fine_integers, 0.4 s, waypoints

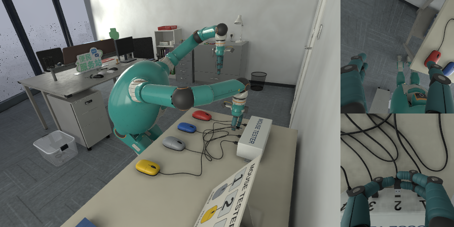R 582 -215 39, -2 1 -100, 29 96 0, 7, tips 0 -14 129, 12 8 131, -12 13 130. L 479 165 237, 0 0 -100, 0 -100 0, 126, tips 0 75 145, 12 -74 147, -12 -74 147. Base. Camera 506 -1055 589, -26 83 -48, 96 26 -8
58240,-21486,3878,-4581,-30837,-96,676,0,-1352,12918,1152,751,13075,-1151,1317,13048,47946,16512,23702,-31415,-5,-4,12610,0,7514,14545,1151,-7403,14656,-1152,-7403,14656,0,0,0

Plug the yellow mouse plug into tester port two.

58980,-21766,3196,-4540,-30909,-102,0,0,117,11989,1152,-384,12278,-1152,73,12351,47935,16528,23703,-31421,-6,-1,12610,0,7514,14545,1151,-7403,14656,-1152,-7403,14656,-6,3,1
